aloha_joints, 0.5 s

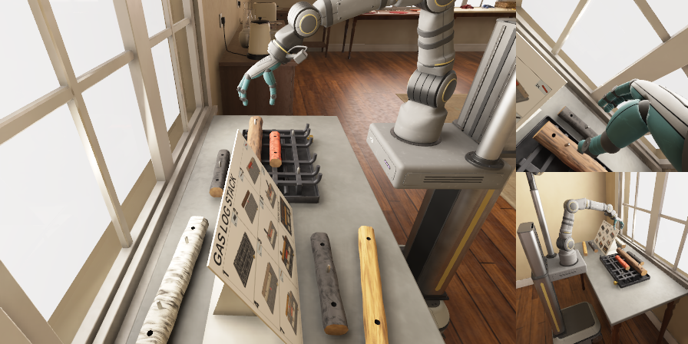R joints -37 16 -27 92 -2 37 15, 558 113 1095, 0 0 -100, 100 -1 0, 57, tips 12 4 105, 17 73 105, 3 74 105. Torso joints 575. Base. Camera 543 860 1373, 2 -83 -56, -100 -2 -1
[-0.651, 0.280, -0.472, 1.613, -0.031, 0.653, 0.263, 0.70, 0.012, 0.004, 0.105, 0.017, 0.073, 0.105, 0.003, 0.074, 0.105, 0.575, 0.000, 0.000, 0.000]

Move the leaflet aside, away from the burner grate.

[-0.651, 0.281, -0.472, 1.611, -0.030, 0.654, 0.263, 0.70, 0.012, 0.004, 0.105, 0.017, 0.074, 0.105, 0.003, 0.074, 0.105, 0.575, 0.026, 0.139, -0.002]
